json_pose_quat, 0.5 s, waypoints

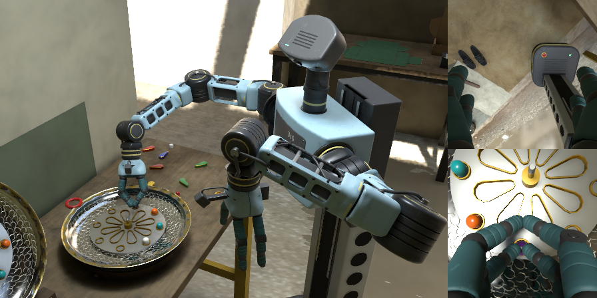R 538 -179 95, 8 43 -90, 98 -18 0, 0, tips 19 -5 131, 19 7 131, -19 7 131, -19 -10 131. L 352 324 335, 0 0 -100, 0 -100 0, 112, tips 19 66 131, 19 -66 131, -19 -66 131, -19 66 131. Base. Camera 567 944 919, -24 -83 -50, -96 27 1
{"right": {"position": [0.538, -0.179, 0.095], "rotation": [0.142, -0.749, -0.623, -0.172], "gripper": 0.000, "thumb": [0.019, -0.005, 0.131], "index": [0.019, 0.007, 0.131], "middle": [-0.019, 0.007, 0.131], "ring": [-0.019, -0.010, 0.131]}, "left": {"position": [0.352, 0.324, 0.335], "rotation": [0.001, 1.000, 0.000, -0.001], "gripper": 0.112, "thumb": [0.019, 0.066, 0.131], "index": [0.019, -0.066, 0.131], "middle": [-0.019, -0.066, 0.131], "ring": [-0.019, 0.066, 0.131]}, "base": [0.000, 0.000, 0.000]}

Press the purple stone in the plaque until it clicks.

{"right": {"position": [0.533, -0.211, 0.124], "rotation": [0.143, -0.749, -0.623, -0.173], "gripper": 0.039, "thumb": [0.019, -0.028, 0.131], "index": [0.019, 0.028, 0.131], "middle": [-0.019, 0.027, 0.131], "ring": [-0.019, -0.027, 0.131]}, "left": {"position": [0.353, 0.324, 0.335]}}
